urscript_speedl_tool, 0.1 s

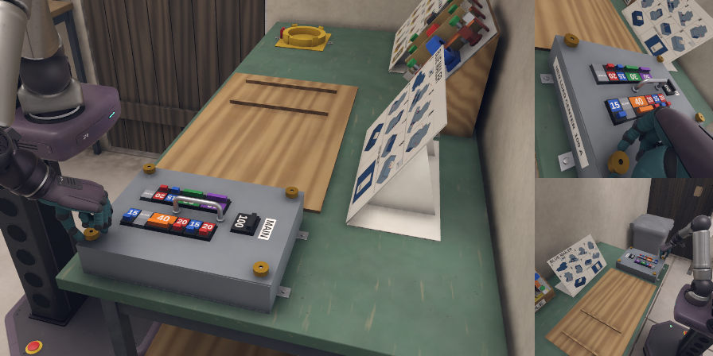R -310 582 681, 1 100 0, 91 -1 42, 16, tips 14 26 124, 18 68 125, 6 45 69, -10 42 62, -22 41 55. Base. Camera 672, 0 56 83, 100 -1 0

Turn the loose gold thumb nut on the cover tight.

speedl(in_tool([0.000, 0.000, 0.000, 0.00, 0.00, 0.00]), a=5)
rq_move(234)
set_thumb([-0.030, 0.037, 0.002])
set_index([0.035, -0.025, 0.004])
set_middle([0.000, 0.000, 0.000])
set_ring([0.000, 0.000, 0.000])
set_little([0.000, 0.000, 0.000])
set_base([0.000, 0.000, 0.00])
